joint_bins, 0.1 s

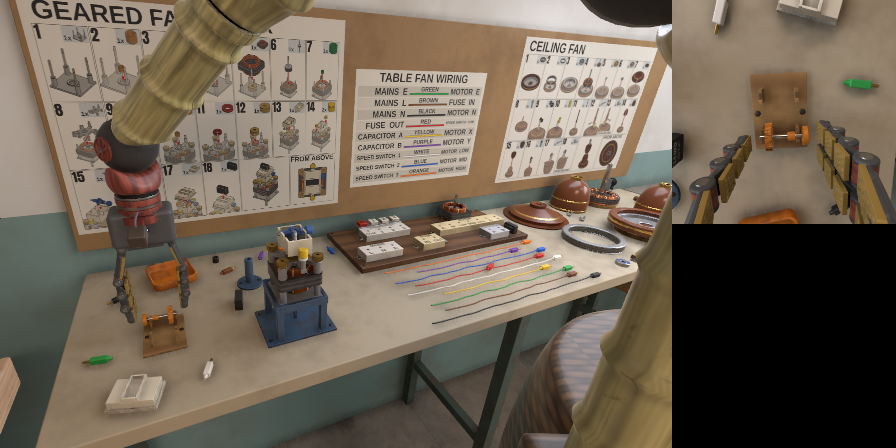R joints -63 50 23 55 0 50 38, 366 673 55, 0 0 -100, -42 91 0, 70. Torso joints 273. Camera -174 368 459, 91 -1 -41, 1 -100 4

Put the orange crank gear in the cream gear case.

128 129 128 127 128 127 128 136 128
